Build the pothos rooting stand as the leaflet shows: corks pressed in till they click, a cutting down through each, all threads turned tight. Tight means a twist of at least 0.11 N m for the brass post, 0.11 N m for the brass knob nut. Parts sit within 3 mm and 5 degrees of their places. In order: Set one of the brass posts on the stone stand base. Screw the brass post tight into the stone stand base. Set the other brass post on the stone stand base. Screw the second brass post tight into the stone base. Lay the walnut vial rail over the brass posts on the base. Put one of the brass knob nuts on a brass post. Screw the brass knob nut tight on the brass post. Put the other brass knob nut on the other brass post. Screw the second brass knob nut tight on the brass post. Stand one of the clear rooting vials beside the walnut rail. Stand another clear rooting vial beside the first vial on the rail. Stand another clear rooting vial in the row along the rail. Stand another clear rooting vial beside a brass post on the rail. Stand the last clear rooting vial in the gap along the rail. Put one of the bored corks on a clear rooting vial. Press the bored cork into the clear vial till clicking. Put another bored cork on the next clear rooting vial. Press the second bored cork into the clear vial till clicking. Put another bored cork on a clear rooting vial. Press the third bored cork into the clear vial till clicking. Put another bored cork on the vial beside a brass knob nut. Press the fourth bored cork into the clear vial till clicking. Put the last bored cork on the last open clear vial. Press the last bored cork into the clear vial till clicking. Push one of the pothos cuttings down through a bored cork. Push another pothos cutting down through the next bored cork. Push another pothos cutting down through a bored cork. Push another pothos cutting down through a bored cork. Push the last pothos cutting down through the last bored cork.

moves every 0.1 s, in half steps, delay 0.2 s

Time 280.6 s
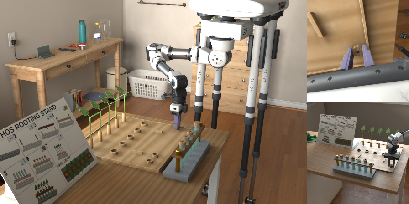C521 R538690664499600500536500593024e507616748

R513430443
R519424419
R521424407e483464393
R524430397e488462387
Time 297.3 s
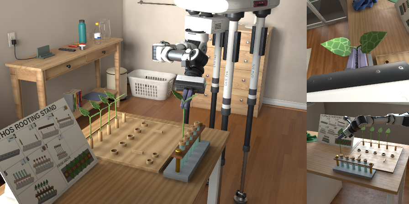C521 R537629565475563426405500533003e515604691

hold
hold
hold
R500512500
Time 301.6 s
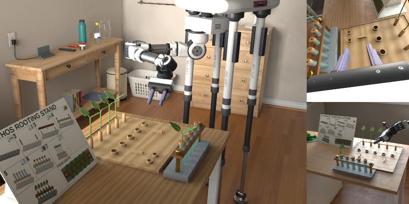C521 R506650639473562426406500534044e475615760

R412502607
R406502602
R400502592500502500500
R398506579
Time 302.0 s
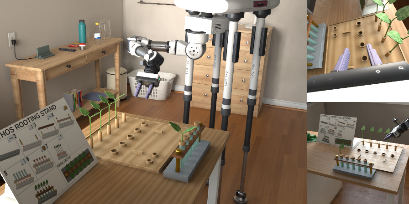C521 R488650661472562427406500535044e478613791

R403510566
R424514539
R452516513
R478512499
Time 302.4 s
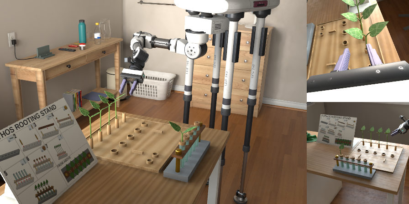C521 R470652674472562427407500536044e485610808

hold
hold
hold
R495508488501502498500
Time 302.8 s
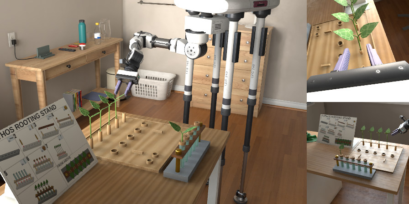C521 R467654674472562427407500536044e485611808

R488516475503502495476
R482530458501500494500
R477536449500500496500
R482536454
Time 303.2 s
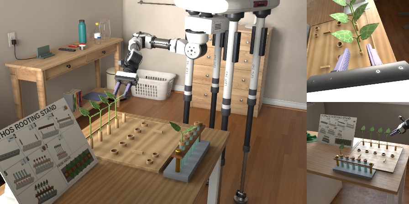C521 R465657669473564428407502536044e483612803

R487524466501500498500
R493514483
hold
R500500500
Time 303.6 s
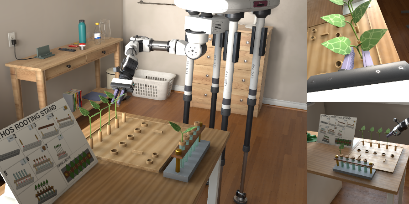C521 R462662662475564428407504536020e480615795

R500498500500500500480
hold
hold
hold
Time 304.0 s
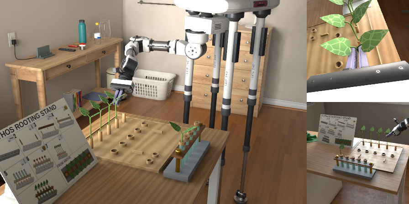C521 R462662662475564428407504536004e480615795

hold
hold
R500484500
R498464499
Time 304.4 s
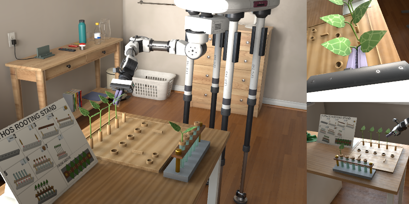C521 R462662662475564428407504536003e480615795

R498436499
R500422496
R514430483
R533448463
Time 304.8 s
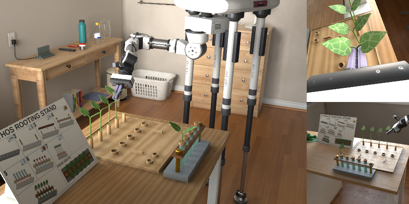C521 R462651662474564428407503536003e480608795

R558460438499500502500
R577464417e483472409
R590466405e485472394
R593468405
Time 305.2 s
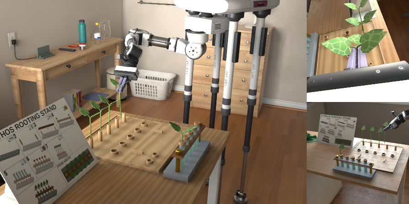C521 R472642650474564428407503536003e477602784

R593470405499500502500
R593472403
R593474403
R595474404499500502500
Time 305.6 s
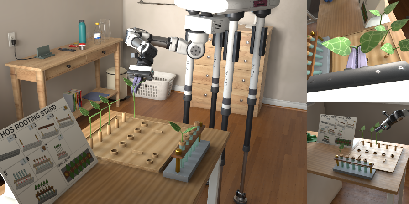C521 R490636631473564428407502536003e476598759

R593472405e535480376
R595474404e545478379
R593476405e552484383
R594478405499500502500e562486386
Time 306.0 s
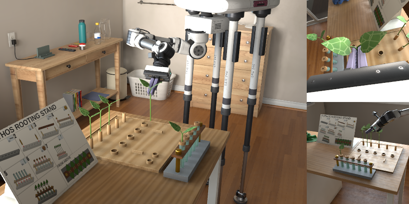C521 R509631611473564428407501536003e483594734

R593478405e569492389
R595480404e578494394
R591484408497500501500e582494403
R582490415
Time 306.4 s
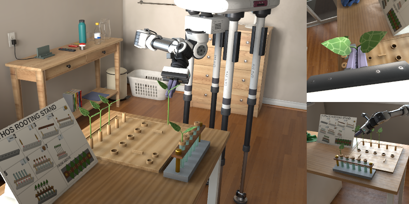C521 R528626591472563428407501537003e496592711

R562496436
R538504459
R515504481
hold
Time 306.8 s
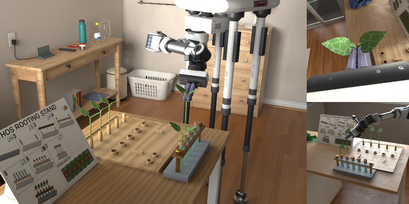C521 R542625578472563427407500537003e509592697

R500500500
hold
R500502500
R499512502500496500500
R498524504500492500500
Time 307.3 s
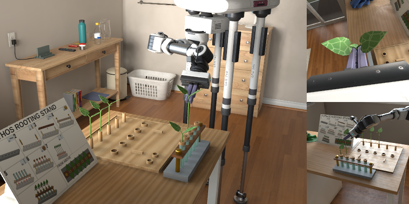C521 R542626577472562427407501536003e510593697

R496532503500492500500
R497530501
R500518500
hold
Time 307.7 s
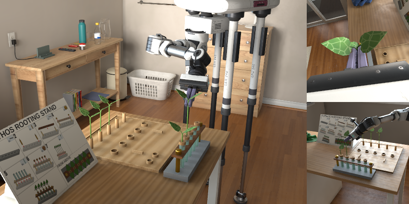C521 R542631577475562426405501532003e508596698

hold
hold
R498516499
R498536499
R500568500
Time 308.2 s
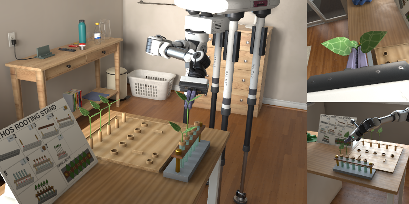C521 R542633577475562426405501532003e508597698

R500590500e495538497
R500596500
R500584500
R500562500
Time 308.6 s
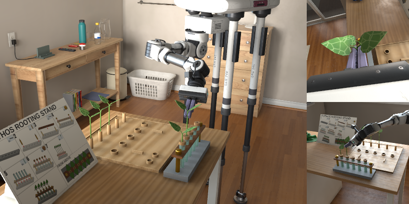C521 R542646577475562426405501532003e507604697

R500540500
R500518500
hold
hold
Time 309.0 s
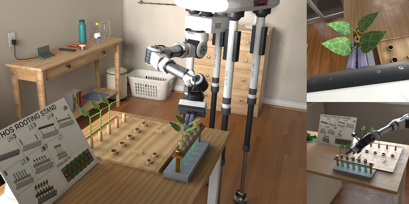C521 R542658577475562426405501532003e507610697

hold
R500502500
R500504500500500500517
hold
hold
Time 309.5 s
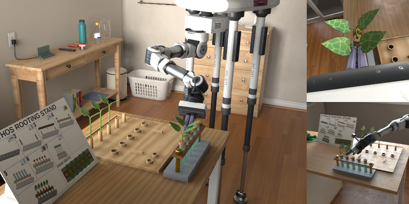C521 R542658577475562426405501532003e507610697

hold
hold
hold
hold
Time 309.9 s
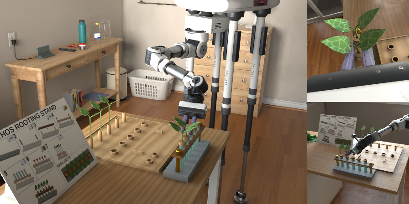C521 R542659577475562426405501532020e507610697

hold
R504490514
R507478529500500500524
R512456554
R508442577
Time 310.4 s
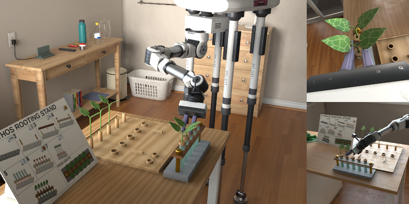C521 R543657580475562426405501532020e505609698

R484440596e446452562
R455448605502502501500e435454583
R427462601e432462597
R410474595
